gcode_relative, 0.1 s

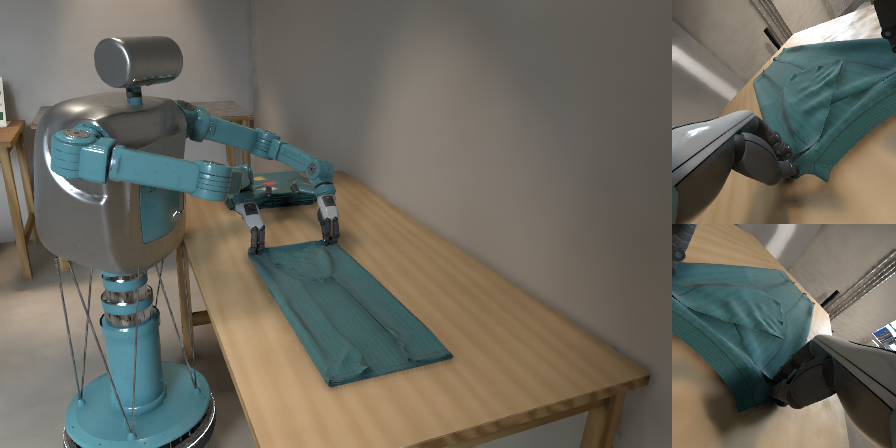R 392 68 17, 3 -5 -100, 58 -82 6, 0, tips 15 38 124, 21 53 125, 2 50 124. L 571 193 18, 4 -5 -100, -58 81 -6, 0, tips 16 -36 125, 22 -51 126, 3 -50 124. Base. Camera 919 -1277 649, -20 91 -36, 97 23 3

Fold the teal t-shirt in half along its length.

T1 G91 G1 X0.5 Y-0.5 Z1.3
T2 G91 G1 X0.4 Y-0.5 Z1.1
